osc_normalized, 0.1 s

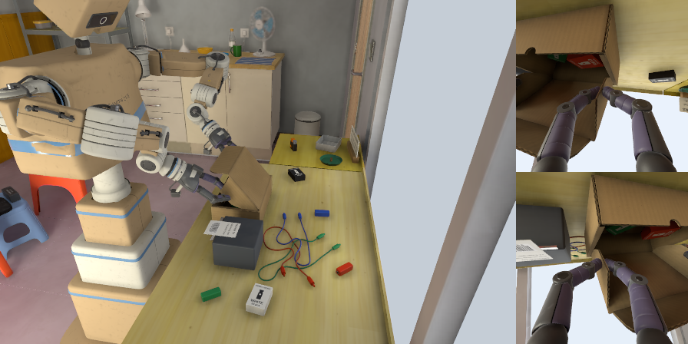R 449 -116 108, 76 26 -60, -19 97 18, 0, tips 0 -6 145, 0 7 146. L 456 89 108, 73 -32 -60, 27 95 -18, 0, tips 0 7 145, 0 -6 146. Base. Camera 671 -916 633, -14 87 -48, 99 16 0

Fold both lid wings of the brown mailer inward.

[0.000, 0.000, 0.000, 0.000, 0.000, 0.000, 1.00, 0.000, 0.000, 0.000, 0.000, 0.000, 0.000, 0.000, 0.000, 0.000, 0.000, 0.000, 0.000, 1.00, 0.000, 0.038, 0.019, 0.000, -0.068, 0.041, 0.000, 0.000, 0.000]
